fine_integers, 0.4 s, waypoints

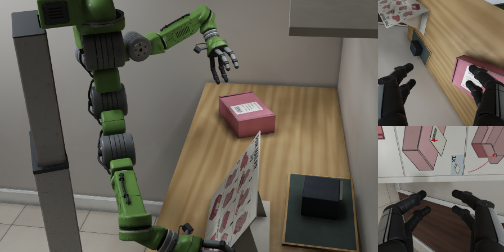R 256 -736 987, 79 -36 -50, 45 -21 87, 50, tips 19 -36 146, 18 30 146, -18 31 146, -18 -30 146. L 581 133 1115, 13 -70 -70, -6 70 -72, 110, tips 18 63 146, 18 -63 147, -18 -62 146, -18 62 146. Base. Camera -92 -1647 1931, 24 84 -48, 96 -29 -3
25568,-73568,98680,18229,11661,6767,4952,1859,-3591,14605,1842,2961,14559,-1842,3061,14581,-1842,-2980,14599,58143,13302,111524,-1669,28024,-11760,10955,1831,6281,14632,1842,-6274,14665,-1842,-6212,14646,-1842,6210,14629,0,0,0

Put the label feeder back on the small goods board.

25578,-73575,98709,18299,11691,6727,5485,1859,-3559,14692,1842,3526,14652,-1842,3535,14641,-1842,-3531,14659,58128,13250,111539,-1670,28020,-11771,10942,1825,6257,14636,1842,-6248,14615,-1842,-6245,14597,-1842,6243,14622,-8,-3,-4
